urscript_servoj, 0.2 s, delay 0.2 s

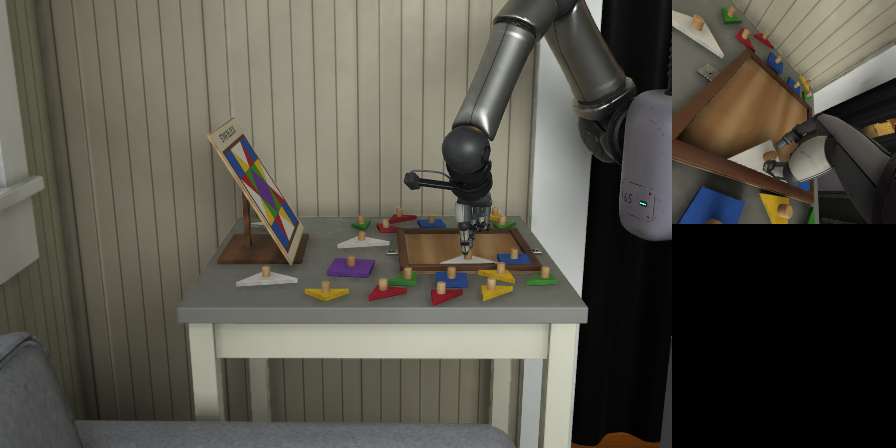R joints 150 -7 22 117 -26 -68 164, 351 -115 40, 0 0 -100, -55 -83 0, 13, tips 13 21 105, 13 56 106, 6 38 54, -9 35 48. Torso joints 605. Base. Camera 799 1001 406, -19 -95 -27, -98 20 -2
servoj([2.6229, -0.1151, 0.3787, 2.0365, -0.4558, -1.1931, 2.8706])
rq_move(214)
set_thumb([0.013, 0.021, 0.105])
set_index([0.013, 0.056, 0.106])
set_middle([0.006, 0.038, 0.054])
set_ring([-0.009, 0.035, 0.048])
set_torso([0.605])
set_base([0.000, 0.000, 0.0000])

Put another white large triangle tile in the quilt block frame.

servoj([2.6529, -0.0950, 0.4027, 1.9984, -0.5742, -1.2303, 2.7143])
rq_move(205)
set_thumb([0.013, 0.019, 0.105])
set_index([0.013, 0.060, 0.106])
set_middle([0.005, 0.037, 0.061])
set_ring([-0.009, 0.034, 0.054])
set_base([0.000, 0.000, 0.0003])
